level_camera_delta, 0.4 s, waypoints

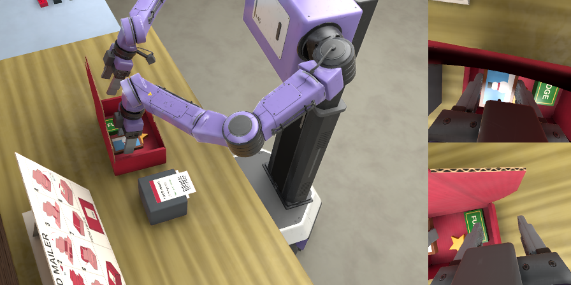R -251 1137 1130, -40 91 -15, -35 0 94, 64. L -182 1186 939, -19 98 -7, -36 0 93, 59. Base. Camera 2044, 5 78 62, 100 -7 0

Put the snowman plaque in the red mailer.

R500500500 L500557500500499500495 B500500500
